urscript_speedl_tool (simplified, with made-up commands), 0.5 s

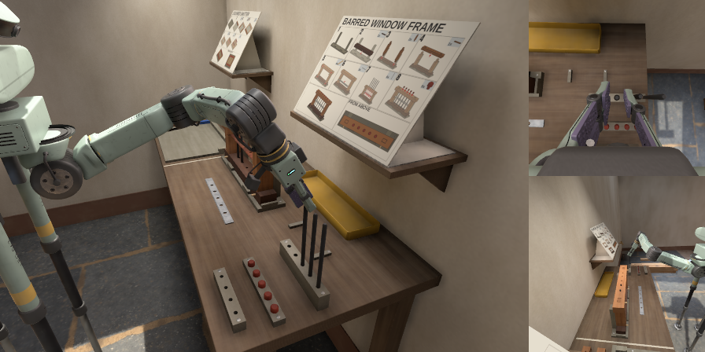R 90 385 597, 46 86 19, 38 0 -92, 22. Base. Camera 622, 0 48 88, 100 0 0

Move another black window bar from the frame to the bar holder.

speedl(in_tool([0.039, -0.099, -0.074, 0.03, -0.06, -0.05]), a=5)
rq_move(208)
set_base([0.000, 0.000, 0.000])
